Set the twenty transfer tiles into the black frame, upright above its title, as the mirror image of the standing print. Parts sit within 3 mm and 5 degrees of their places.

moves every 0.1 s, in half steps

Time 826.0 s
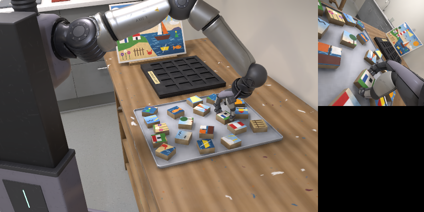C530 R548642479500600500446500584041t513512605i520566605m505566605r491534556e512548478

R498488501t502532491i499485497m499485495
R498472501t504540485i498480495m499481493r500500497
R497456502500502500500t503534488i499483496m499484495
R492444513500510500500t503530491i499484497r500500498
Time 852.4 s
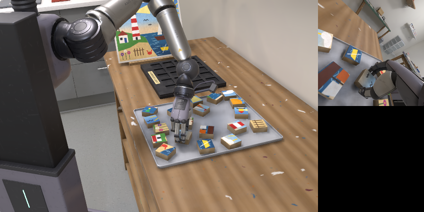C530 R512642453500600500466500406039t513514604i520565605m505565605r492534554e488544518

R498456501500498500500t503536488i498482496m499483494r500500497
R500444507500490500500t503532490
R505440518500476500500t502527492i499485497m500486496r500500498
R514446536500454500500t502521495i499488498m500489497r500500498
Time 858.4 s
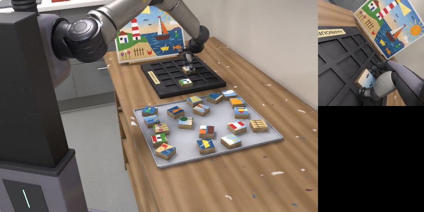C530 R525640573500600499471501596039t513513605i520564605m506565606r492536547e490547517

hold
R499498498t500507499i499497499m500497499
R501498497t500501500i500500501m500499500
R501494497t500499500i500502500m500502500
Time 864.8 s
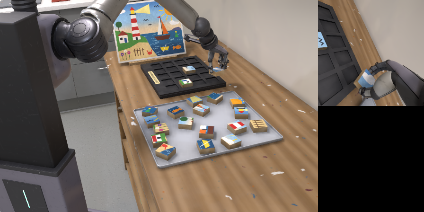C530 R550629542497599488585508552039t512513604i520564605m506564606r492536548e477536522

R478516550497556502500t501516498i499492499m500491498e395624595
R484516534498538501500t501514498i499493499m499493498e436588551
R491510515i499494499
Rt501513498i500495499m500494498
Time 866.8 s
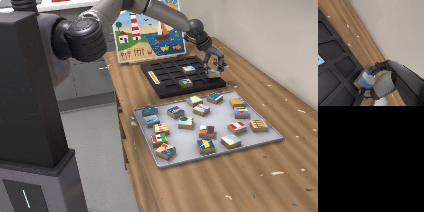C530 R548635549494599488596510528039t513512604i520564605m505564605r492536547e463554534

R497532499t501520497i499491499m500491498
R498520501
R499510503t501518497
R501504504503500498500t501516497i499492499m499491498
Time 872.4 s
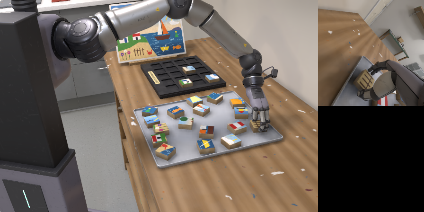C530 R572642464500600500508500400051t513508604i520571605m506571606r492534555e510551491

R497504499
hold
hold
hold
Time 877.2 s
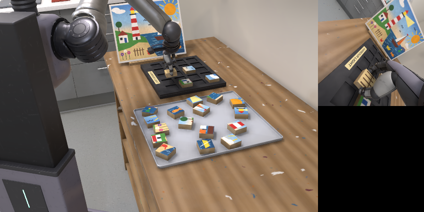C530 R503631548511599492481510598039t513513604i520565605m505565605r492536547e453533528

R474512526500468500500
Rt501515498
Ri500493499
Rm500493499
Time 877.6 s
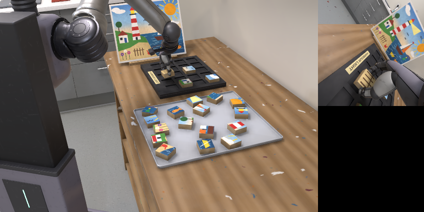C530 R501632551512599493471510595039t513513605i520565605m505565605r492536547e453534529

Rt501514498
hold
R497508499t501512498i499494499m500494498
R499524498
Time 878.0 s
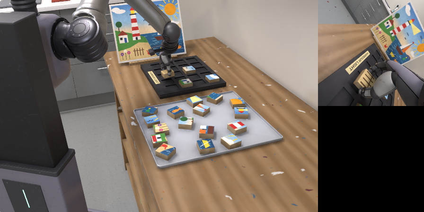C530 R501632551512599494471510595039t513513605i520565605m506565606r492536547e453534529

R499536498498500501500t501511498i499495499
R499536498t501513498i499494499
R497526499t501516498i499493499m499493499
R496514501t502518497i499491499m499492498
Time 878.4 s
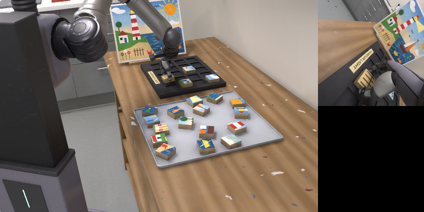C530 R501638550511599493471510595039t513513604i520565605m505565606r492536547e456538531

R494506502t502519497
R492502503502500503500t501517497
R494504502507502510500t501516497i500492498
R499508498510502520500t501515498i500492499m500493499
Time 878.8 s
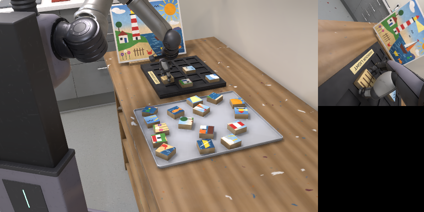C530 R501639551509599494471509595039t512513604i520564605m505564605r492536547e457539531

R503508498512502523500t501514498i500494499m500494499
R503506498
hold
Rt502514498m500495499
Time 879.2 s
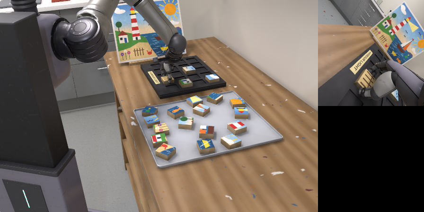C530 R501640551499600499471501596039t512512605i520564605m505564606r492536547e463540530

hold
Ri499495499
Rt501510499i500496500m500496499
R499500498t500503500i500499500m500499500
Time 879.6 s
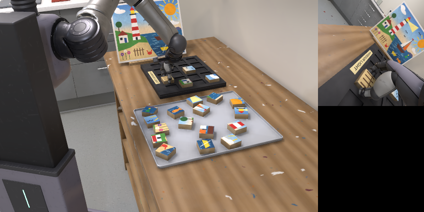C530 R501640551499600499471501596040t512512605i520564605m505564606r492536547e463540530

R501500497t500499500i500501500m500501500
R501496497t500498500i500502500m500502500
R501490497t500497500i500503500m500503500
R501474497t500496500i500504500m500504500
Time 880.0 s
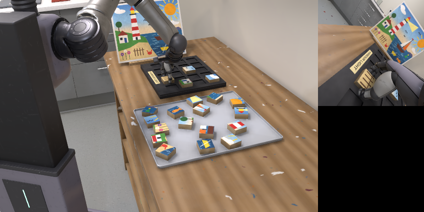C530 R501639550499600499471501596045t512509605i520567605m505567606r492536547e464540530

R499458496t500497500i500505500m500505500r500499503
R500450481500502500500r500498505
R503450460500508500500r500498506
R513456420500516500500
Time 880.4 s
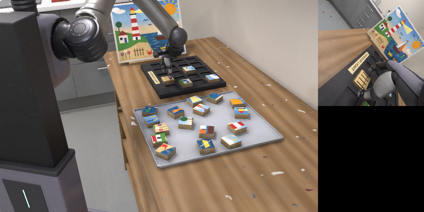C530 R502632547499600499474501596052t512507605i520571605m505571606r492534553e462535528

R519466383502524499500t500501500r500500503
R524476351502530499500r500500502
R525486333500534500500e558482465
R527494325500534500500e574494464
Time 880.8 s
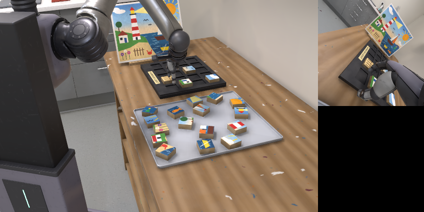C530 R506628523500600500490500599051t512508605i520571605m505571606r492534555e467529522

R529498324499534498500
R529502324499536498500
R530504326499536498500
R526510331500534500500
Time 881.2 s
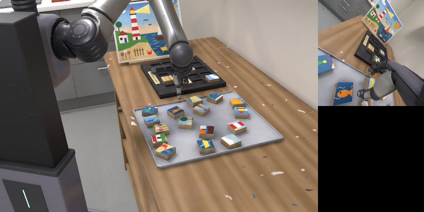C530 R512629495500600501510499600051t512508605i520571605m505571606r492534555e483531514

R522516340498532501500
R516524370498526501500
R508526406497518499500
R504520447499510498500
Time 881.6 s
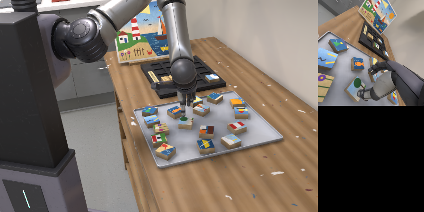C530 R514633475500600500523500597051t512508605i520571605m505571606r492534555e498537503

hold
R500504493
hold
hold
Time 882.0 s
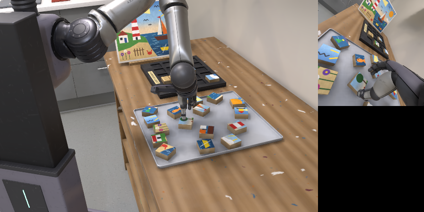C530 R515634473500600500525500597051t512508605i520571605m505571606r492534555e500539500

hold
hold
R498516501
R497532502
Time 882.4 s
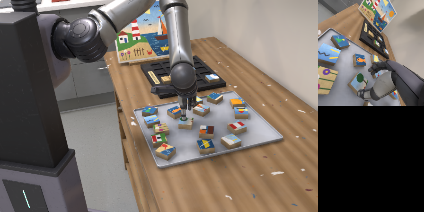C530 R515634473500600500525500597051t512508605i520571605m505571606r492534555e500539500

R497542502
R498538501
R497528499
R497518499
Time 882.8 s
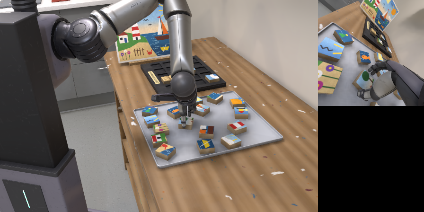C530 R515641473500600500525500597051t512508605i520571605m505571606r492534555e503542498

R498510501
hold
hold
hold
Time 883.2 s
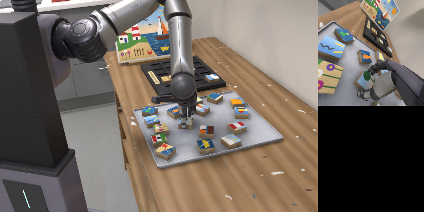C530 R515642473500600500525500597051t512508605i520571605m505571606r492534555e504543497

hold
R497500499t500504500i500495500m500495500
R497502499
Rt500504500i500495500m500495500
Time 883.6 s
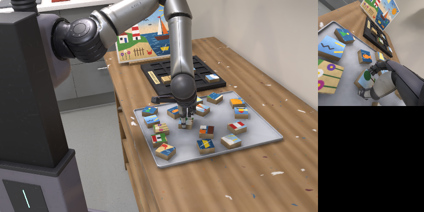C530 R514642473500600500525500597044t512511605i520567605m505567606r492534555e504543497

R500500500t500504500i500496500m500496500
R500494500t501500500i500499500m500499500
R498488501t501516498i499492499m500492498r500500499
R498472501t503532491i498485497m499485495r500500497
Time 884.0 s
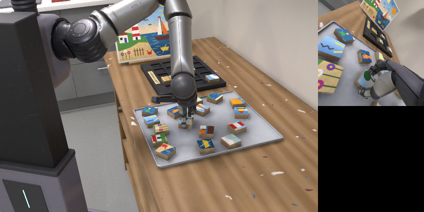C530 R515642473500600500525500597040t513512605i520565605m505565606r492534555e504543497

R499456503500502500500t503539486i498481495m499481493
R507444510500510500500t503532489i499484496m499484494
R514440522497522499500t502528492i499484497m500485496r500500498
R534446542497544499500t501521495i499488498m500488497r500500498
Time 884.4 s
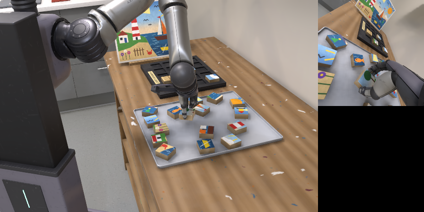C530 R516633475500600499531501595038t513514604i520565605m505565605r492534552e500538501

R556456564496564498500t500516497i500491499m500491498r500500498
R571470583497582499500t500512498i500493499m500493498r500500498
R574482595496592498500t500509499i500495500m500494499r500500498
R560490604496596498500t500507499m500495499r500501498
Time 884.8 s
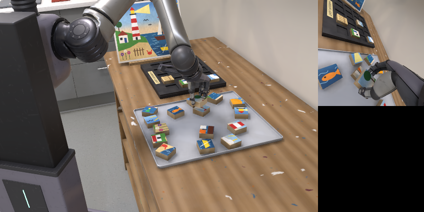C530 R527629487500600497569503572040t512512605i520565606m505565605r492534549e487531510

R539494608494598499500t500507499i500496499m500496499
R511496605496600501500t500510499i499495499m500495499r500501499
R491498599497600502500t500513498i499494499m500494499r500501499
R478498591498600501500t501517497i499492499m499492498
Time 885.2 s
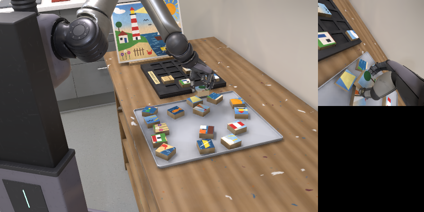C530 R530629504497600495597505525039t512512604i520564605m506565605r492535548e470527519

R476498585497598502500t501519497m499491498
R482498583497598502500
R490498583495598503500t501517497
R501498585496600505500t501516498m500492498
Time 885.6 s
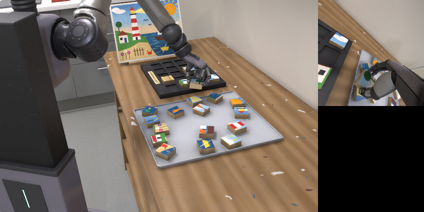C530 R528628518493600496596505471039t512513604i520564605m505565605r492536547e462525521

R507498588499600506500t501514498i500493499r500501499
R515500588499598506500m500493498
R517502589499596506500t501513498e553566523
R518506586500594507500i499494499
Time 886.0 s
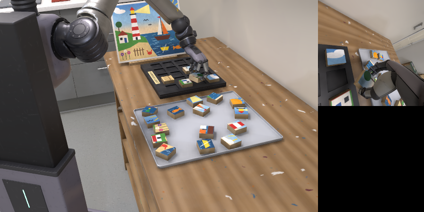C530 R531629533489599501566508425039t512513605i520564605m505564605r492537546e467532524

R517508582502588506500t501512498
R514512565501572504500m500494499
R509514547501550502500t501513498
R503510527501528502500t502515498i500493499m500493499
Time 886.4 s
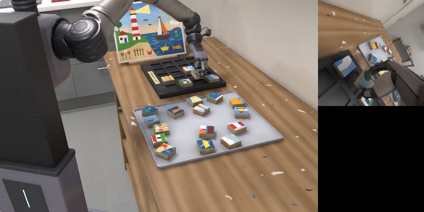C530 R533631543488599505532509406039t512512604i520564605m505565606r492537546e476545527

Rt502516497m500492498
hold
Rt501515498i499493499
hold
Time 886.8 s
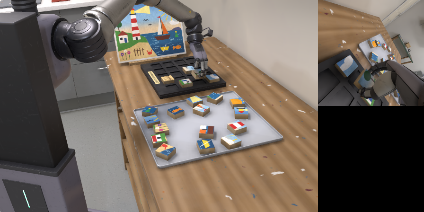C530 R533632544488599506529510405039t513512604i520564605m506564606r492537546e478547527

hold
R502514499500502500500t501513498i499494499m499494498
R503530498499502503500
R502538499
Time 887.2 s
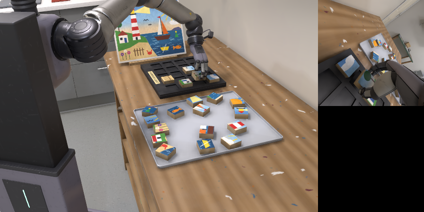C530 R534634544487599506528510405039t513512604i520564605m505564605r492537546e478549527

R502532499t501515498i500493499m500493499
R501520497t501516497i500492499
R501510497t501517497m500492498
R502504496498500497500t501516497
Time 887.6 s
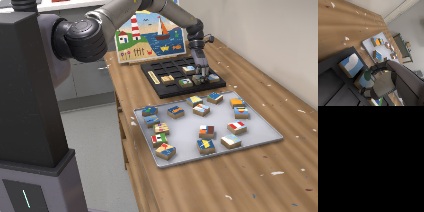C530 R534639544486599506528510404039t513513604i520564605m505564606r492537546e480553527

R504502495496500493500t500515498i499493499
R499504498492500484500t500514498m500493498
R494508502488502477500t500513498
R492508503490502480500t501514498i500494499m500494499
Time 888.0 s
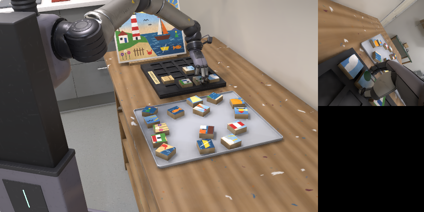C530 R534639544493600502528504404039t512512604i520564605m505564605r492537546e477554529

R494504502494500487500
R497500499
hold
hold
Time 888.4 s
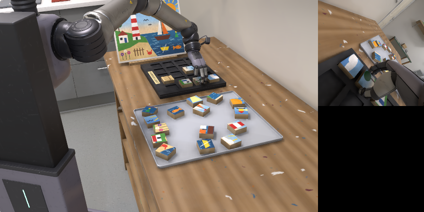C530 R534640544499600499528500404039t512512604i520564605m505564605r492537546e475556530

hold
R497498502t501507499i500497499m500497499
Rt501500500i500499500m500499500
R495494503t500498500i500501500m500501500
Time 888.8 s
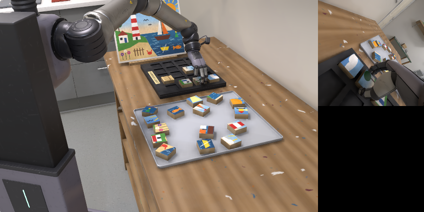C530 R534640544499600499528500404041t512511604i520565605m505565606r492537546e475556530

R497488502t500497500i500503500m500503500
R496474501t500497500i500504500m500504500
R498460497t500496500i500505500m500506500r500499502
R495450482500502500500t500498500m500504500r500498505
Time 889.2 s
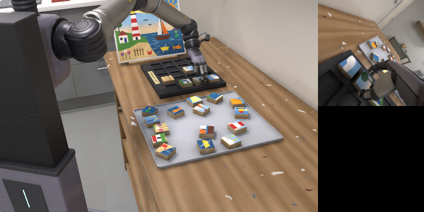C530 R534637545499600499528500404048t512508604i520569605m505569606r492536547e474553530

R495450460r500498506
R492456422500504500500r500498505
R490464382500504500500r500499504
R487476351499506498500
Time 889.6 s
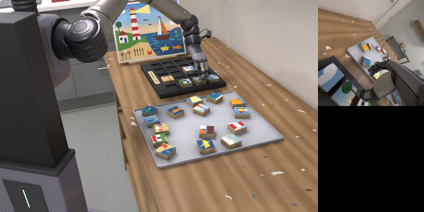C530 R533630532499600500526500404051t512507604i520571605m506571606r492534554e472543528

R486486335499506498500r500500502e494428466
R485492326499508498500
R485496323500508500500
R485498323500508500500
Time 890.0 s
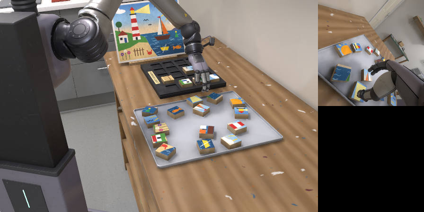C530 R532628504499600500523500403051t512507604i520571605m505571606r492534555e472532522

R484498325500508500500
R484498325
R484498325499506498500
R485500326499508498500e556488450
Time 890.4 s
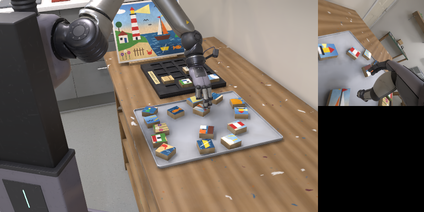C530 R530628476500600500519500402051t512507604i520571605m505571606r492534555e477528516

R485504326e566494443
R484510332499508498500e574504438
R484516343
R488522374497506499500
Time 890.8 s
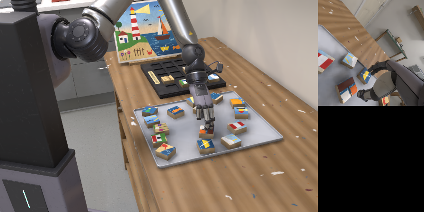C530 R528630449500600501515501401051t512507604i520571605m505571606r492534555e488527506

R492526410
R493520449
hold
R497502492
